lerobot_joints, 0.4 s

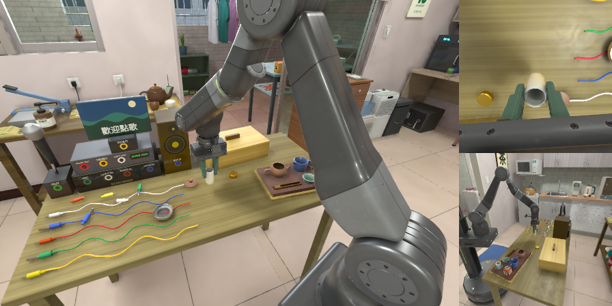R joints -8 45 84 0 51 21, 582 4 102, 0 0 -100, 24 97 0, 30. Torso joints 449. Base. Camera 71 342 574, 65 -54 -54, -63 -77 1
{"j1.pos": -7.5, "j2.pos": 44.6, "j3.pos": 84.2, "j4.pos": 0.2, "j5.pos": 50.8, "j6.pos": 21.4, "grip.pos": 27, "t1.pos": 449.4, "forward.pos": 0.0, "left.pos": 0.0, "turn_left.pos": 0.0}

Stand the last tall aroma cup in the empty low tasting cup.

{"j1.pos": 4.2, "j2.pos": 38.8, "j3.pos": 93.5, "j4.pos": -0.1, "j5.pos": 47.5, "j6.pos": 9.8, "grip.pos": 24, "t1.pos": 449.4, "forward.pos": 0.1, "left.pos": 0.0, "turn_left.pos": 0.0}
